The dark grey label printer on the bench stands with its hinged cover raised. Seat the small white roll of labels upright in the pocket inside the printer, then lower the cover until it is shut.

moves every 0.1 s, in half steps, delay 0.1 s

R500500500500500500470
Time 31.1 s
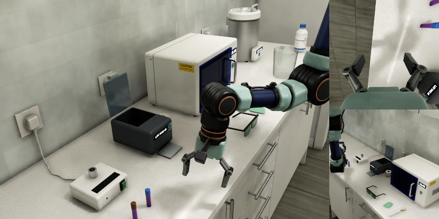C528 R522640421485599493407488535096e600590459

R500498509499502502500
R501496523499508502500
R502494542496514503500
R501492560494520506500
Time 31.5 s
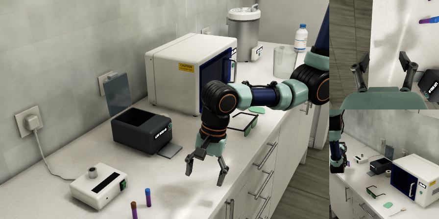C528 R522640425483598492409487538070e601590460

R502490582493526508500
R503488593493530508500
R501486601492532509500
R501486601492534509500
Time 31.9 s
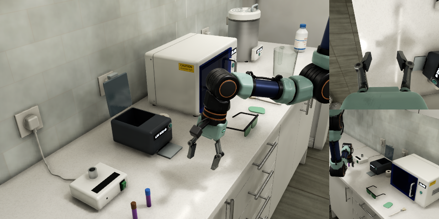C528 R523637443476597491419486557066e609591465

R500486598494534510500
R498488598494534510500
R495490598492534509500
R493490595493534508500
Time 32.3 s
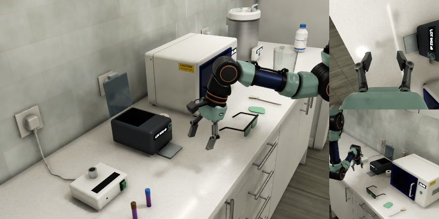C528 R523634462468594491434484574066e617592468

R490490595493534508500
R489492593494534510500
R487494589494534510500
R485494588492534509500
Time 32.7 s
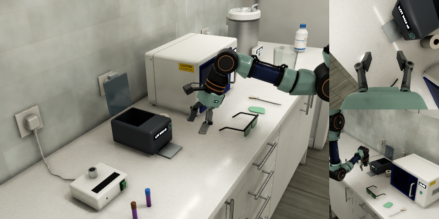C528 R521632484459591495458486590066e618592468

R477494586492534509500
R477498581495534509500
R472500578495534509500
R467504575492534509500
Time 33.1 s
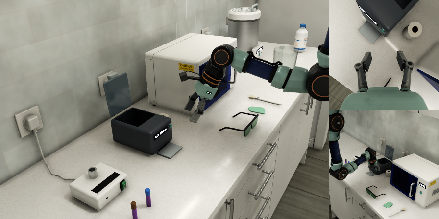C528 R517632503453588501483490598066e614592469

R461506570492532509500
R457508565492534509500
R451510555493532508500
R450514543495528509500
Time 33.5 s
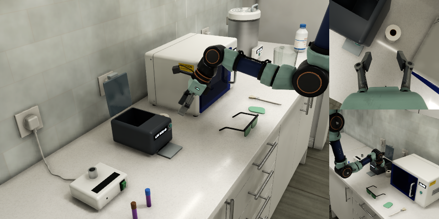C528 R509633517448585507508496600066e606591474

R456512530496524507500
R465510517497516505500
R477506508499508502500
hold
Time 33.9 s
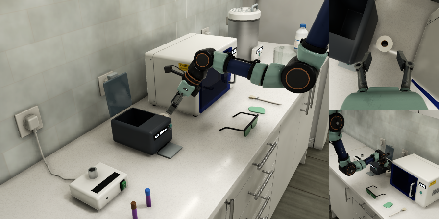C528 R500636523446583513523500597066e599589478

hold
hold
R498502499
R492514502
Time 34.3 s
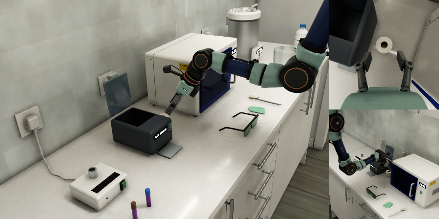C528 R500636524446583513523500597066e598589479

R481526505498500499500
R470538508499500497500
R463546509500500496500
R467546509
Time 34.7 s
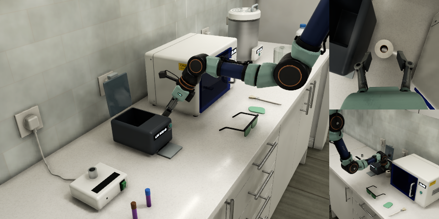C528 R495642525447584513523500597066e594588481

R473538508
R481530505
R485524503
R492514502
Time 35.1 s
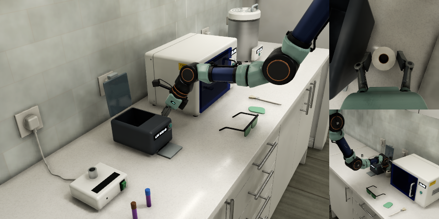C528 R489650526448584513523500597066e586584484

hold
hold
R500500500498500499484
R500500500
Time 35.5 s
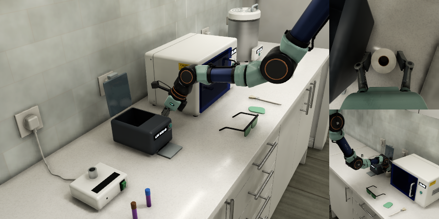C528 R489652526448585512523500597066e585584485

hold
hold
R500496500
R500480500
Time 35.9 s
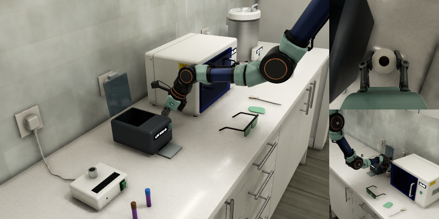C528 R489652527448585512523501597051e584583485

R500458500502498501500
R498434499501494498500
R497414498501494498500
R492404498500492500500
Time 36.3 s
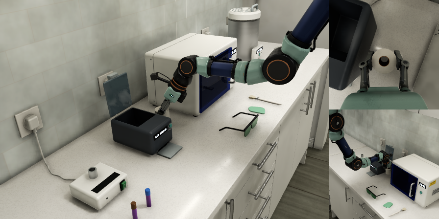C528 R488641526448585511521500598051e586584484

R494408494500492500500
R493428496500494500500
R493454496498496499500
R494476499
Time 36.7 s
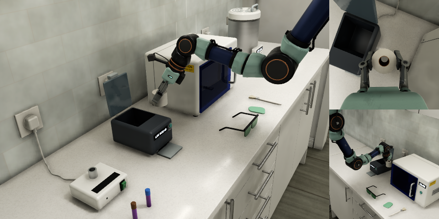C528 R487623525448585509516499599051e585584485

hold
hold
hold
hold
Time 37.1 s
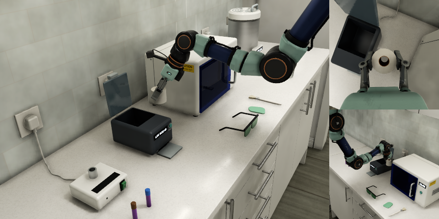C528 R487621525448585508516500599051e584583485

B499505496
B497515490
B495526483
B494535476
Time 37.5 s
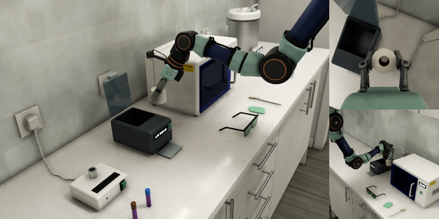C528 R486621524448585509518500598051e583583483

B493544469
B492552464
B491558460
B490563457
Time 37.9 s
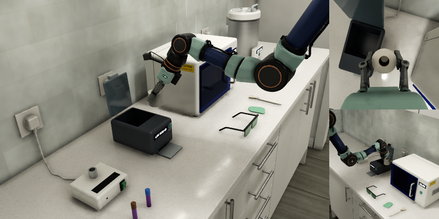C528 R484621518449585514527500596051e577583470

B490566455
B490566455
B491567454
B491565455
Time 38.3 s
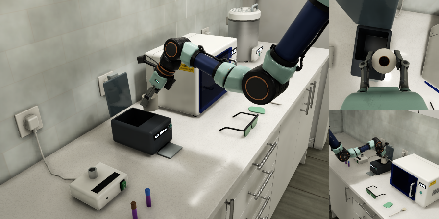C528 R479621510452585521540500592051e565583450

B491559459
B491554462
B492548466
B494539473
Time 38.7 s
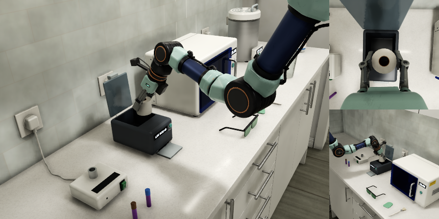C528 R474621504454585527551500586051e551583433

B495529480
B497520486
B498509493
hold
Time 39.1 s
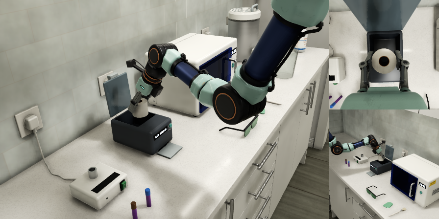C528 R471621501456585529556500583051e543583425

hold
hold
hold
R489510508
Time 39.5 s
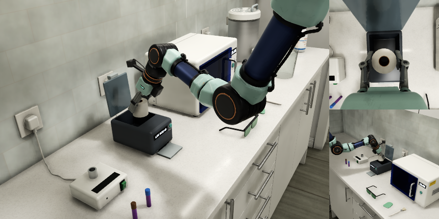C528 R471621501456585529556500583051e543583424

R479524518
R475542520
R479558518
R487566511
